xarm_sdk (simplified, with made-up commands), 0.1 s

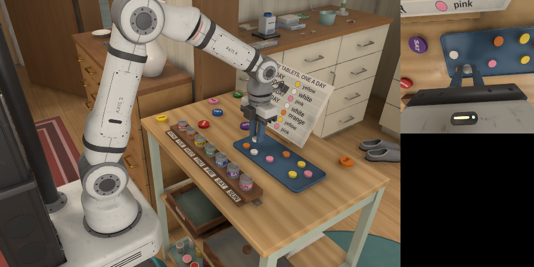R 521 -73 51, 0 0 -100, 1 -100 0, 22. Base. Camera -87 -713 627, 45 71 -54, 84 -54 -2
arm.set_servo_cartesian([521.5, -73.0, 50.9, 180.0, -0.2, 0.4])
arm.set_gripper_position(170)
base.move(0.0, 0.0, 0.0)

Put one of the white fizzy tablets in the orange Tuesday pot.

arm.set_servo_cartesian([487.8, -36.0, 70.3, 180.2, 0.0, 0.4])
arm.set_gripper_position(141)
base.move(0.1, 0.0, 0.0)
